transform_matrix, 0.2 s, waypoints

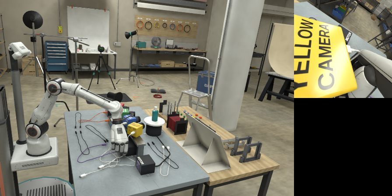R 583 -342 28, 7 19 -98, -5 -98 -19, 11, tips 24 43 155, 25 91 157, 9 61 105, -14 57 93, -30 55 85. Base. Camera 190 -1573 836, 38 87 -31, 92 -38 8
matrix: 0.997 -0.047 0.066 0.583 -0.059 -0.981 0.187 -0.342 0.056 -0.190 -0.980 0.028; gripper: 0.011; thumb: 0.024 0.043 0.155; index: 0.025 0.091 0.157; middle: 0.009 0.061 0.105; ring: -0.014 0.057 0.093; little: -0.030 0.055 0.085
base: 0.000 0.000 0.000

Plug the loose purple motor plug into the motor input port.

matrix: 0.997 -0.046 0.068 0.570 -0.057 -0.981 0.185 -0.347 0.058 -0.188 -0.980 0.058; index: 0.025 0.090 0.156; middle: 0.008 0.061 0.105; ring: -0.014 0.056 0.093; little: -0.030 0.055 0.084
